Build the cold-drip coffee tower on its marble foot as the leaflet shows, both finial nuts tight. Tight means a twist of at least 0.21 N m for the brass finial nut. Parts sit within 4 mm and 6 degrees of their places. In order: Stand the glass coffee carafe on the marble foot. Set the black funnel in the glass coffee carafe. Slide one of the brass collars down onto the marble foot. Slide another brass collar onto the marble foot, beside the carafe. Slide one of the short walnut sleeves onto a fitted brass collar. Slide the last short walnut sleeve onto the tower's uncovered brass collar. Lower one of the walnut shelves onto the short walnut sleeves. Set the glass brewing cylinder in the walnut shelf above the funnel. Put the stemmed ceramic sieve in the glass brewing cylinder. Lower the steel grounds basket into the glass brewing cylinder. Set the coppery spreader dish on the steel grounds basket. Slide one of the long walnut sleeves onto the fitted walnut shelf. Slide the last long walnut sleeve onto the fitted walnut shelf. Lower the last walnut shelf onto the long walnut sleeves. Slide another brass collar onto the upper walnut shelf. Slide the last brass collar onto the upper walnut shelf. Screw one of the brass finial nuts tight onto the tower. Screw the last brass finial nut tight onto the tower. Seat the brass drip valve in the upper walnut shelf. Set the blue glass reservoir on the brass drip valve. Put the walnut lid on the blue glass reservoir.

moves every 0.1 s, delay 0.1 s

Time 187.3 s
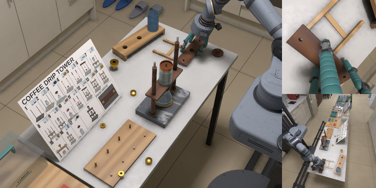C548 R563838627477596516419471551081e600721583

R500492499
hold
R500500500
hold
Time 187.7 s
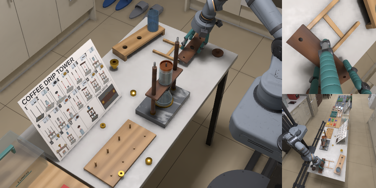C548 R563834627476596516419472551081e601718582

R500499499
R500496495500500499500
R501492490
R501484480499500498500
R501477471498500498500
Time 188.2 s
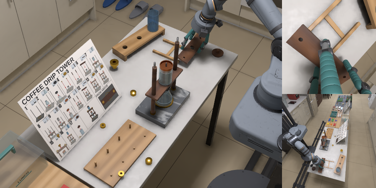C548 R563832625477596516419472551081e601715580

R501471464498500497500
R501469460497500497500
R501468458497500497500
R501468458497500496500
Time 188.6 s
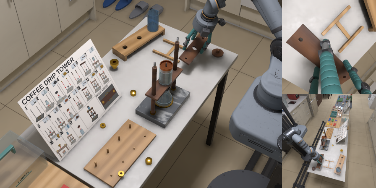C548 R564820610480597515418475552081e601702570

R502467458497500496500
R501467458497500496500
R499468459497500497500
R497468459497500497500
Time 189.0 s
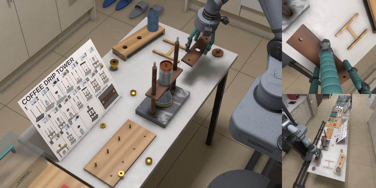C548 R564806592485598512417481553081e603688556

R494467459496500496500
R491467460496500496500
R489467461497500497500
R487467461497500497500
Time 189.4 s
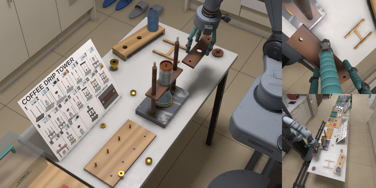C548 R562791575489599508417486554081e608680543

R484467461497500496500
R481468463497500496500
R480468463497500497500
R481467463497500497500
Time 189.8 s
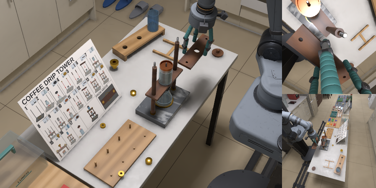C548 R555777558493600506416491554081e610677535

R482467463497500497500
R481468464497500497500
R482470466498500497500
R484474470498500497500
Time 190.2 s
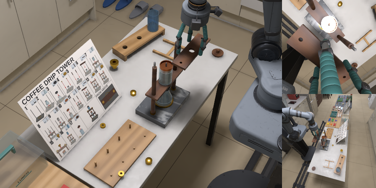C548 R547762543497600502416497555081e606676531

R489481478498500498500
R493488487
R497494494
hold
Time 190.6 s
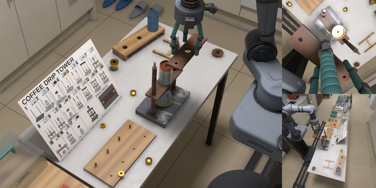C548 R542754533500600501416500555081e601677529

hold
hold
R495501503
R488502507
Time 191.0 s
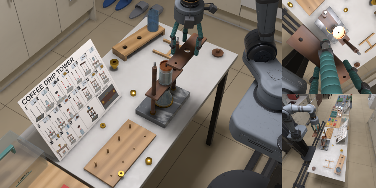C548 R542753533500600500416500555081e601677529

R479504512
R473505516501500500500
R470506517
R470506517
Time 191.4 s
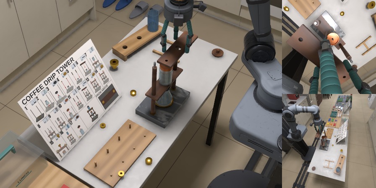C548 R532755538501600500416501555081e592678530

R477504513
R486503508501500501500
R494504504
R498505501
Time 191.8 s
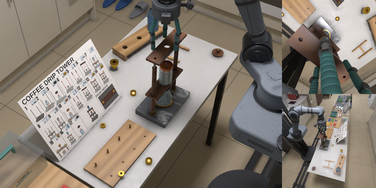C548 R524758543501600501416500555081e582681532

R500506500
R500506500
R500506500
R500507500
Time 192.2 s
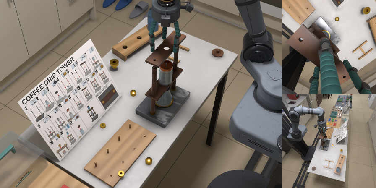C548 R524760543501600501416500555081e581681532

R500508500
R500507500
R500504500
hold
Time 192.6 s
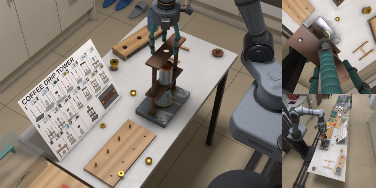C548 R524763543501600501416500555081e581681532

hold
R500500500
hold
R500502500
R500504500
R500506500
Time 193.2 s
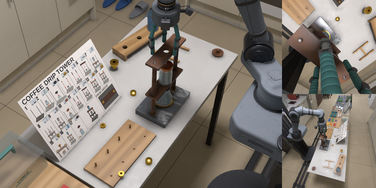C548 R524764543501600502416500555081e581681532

R500508500
R500508500
R500507500
hold
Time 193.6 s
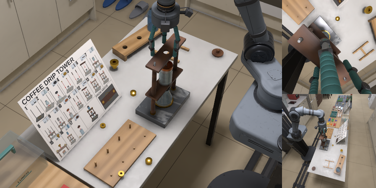C548 R524765543501600502416500554081e580682532

hold
hold
R500504500
R500502500
hold
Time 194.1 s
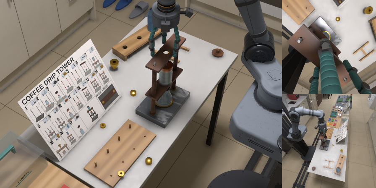C548 R524766543501600501416500555081e581682532

hold
R500502499
R501502499
R501502500
R501502501
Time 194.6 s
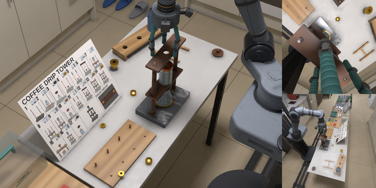C548 R524766543500600501416499555081e581682532

R500502501
R499502501
hold
R499502499
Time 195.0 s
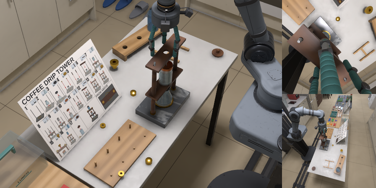C548 R524766543501600501416500555081e580682532

hold
R501502498
R502502499
R502502501
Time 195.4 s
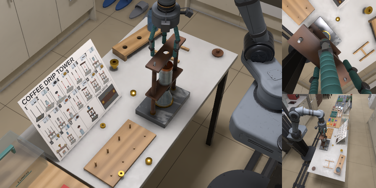C548 R524766543500600501416499554081e581682532

R501502502
R499501503
R499501501
R499501500
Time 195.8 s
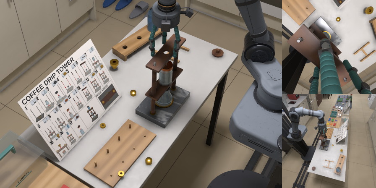C548 R524766543500600500416500555081e581682533

R500503499
R500505500
R500506500
R500506500
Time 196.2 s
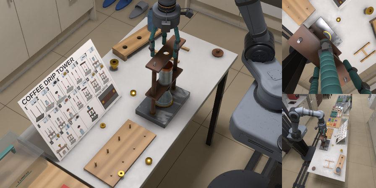C548 R524767543500600500416500555081e581682533

R500505500
hold
hold
R499504500501500500513
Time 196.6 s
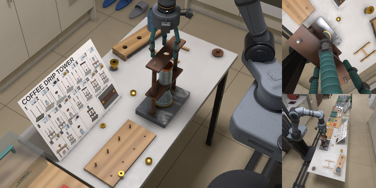C548 R524767543500600500416500555081e581682533

hold
hold
hold
hold
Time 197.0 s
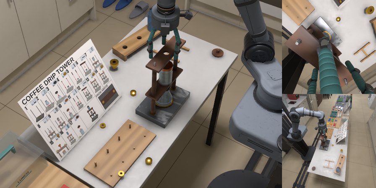C548 R523768543500600501416500555094e580682532

hold
hold
hold
R500494500
R499487499
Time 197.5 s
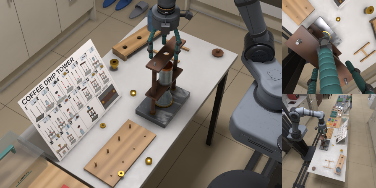C548 R524768543500600501416500555094e581682532

R495485494500499500500
R490487487500498499460
R481491477500497499460
R473495467500496500460
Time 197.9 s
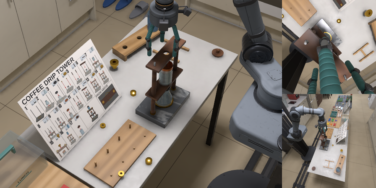C548 R521762539501600501415500553090e579682531

R469496460500495500460
R467496458500495500466
R467497457500495500500e468512480
R468500457500494501500
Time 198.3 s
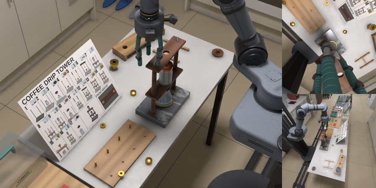C548 R507760522501600501412500547056e567684523

R470506456499494501500
R472512456499495501500
R477522457500495500500
R482529459500495501500
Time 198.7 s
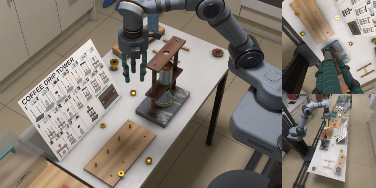C548 R494764502501600501408501539044e554690513

R487536463499495501500
R492540466499495501500
R494543468499496501500
R494543468499496501500
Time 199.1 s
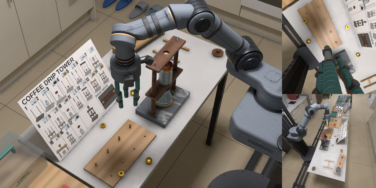C548 R489780486501600501405501532044e545696503

R494544468499496501500
R495544468499496501500e488525482
R495544469499496501500e487527481
R495544470499497501500e487527480
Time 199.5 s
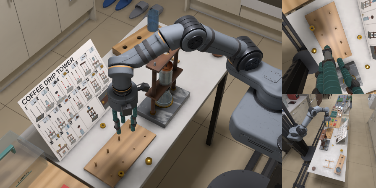C548 R487799472501600501404501527044e539706495

R494544468499497501500e487528478
R494543468499496501500e488530478
R495540471499496501500
R495535475499497501500
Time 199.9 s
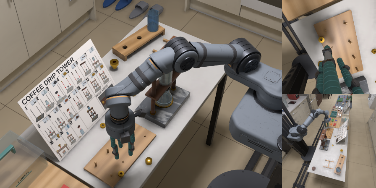C548 R485818458502600500402502521044e533719484

R496526482499498501500
R498516489
R499507496
hold
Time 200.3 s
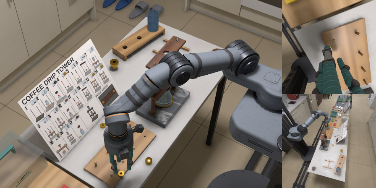C548 R484828451501600500402501519044e529727478

hold
R499507501500499501500
R498514501
R499520500
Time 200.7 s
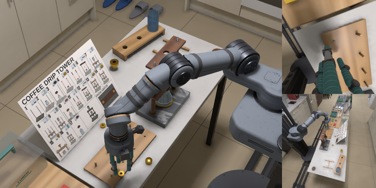C548 R484830451500600500402500518044e529728477

R499522500
R499520500
R499515500500500501500
R500508500
